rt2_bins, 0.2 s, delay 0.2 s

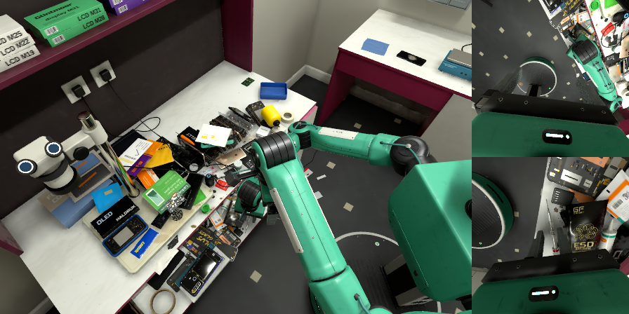R 597 -230 27, 0 0 -100, 93 -36 0, 26. L 569 -101 424, 0 0 -100, 0 -100 0, 110. Camera 663 243 1089, -3 -60 -80, -100 9 -3

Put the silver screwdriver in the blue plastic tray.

0 128 128 127 128 128 128 194 128 128 128 128 128 128 0
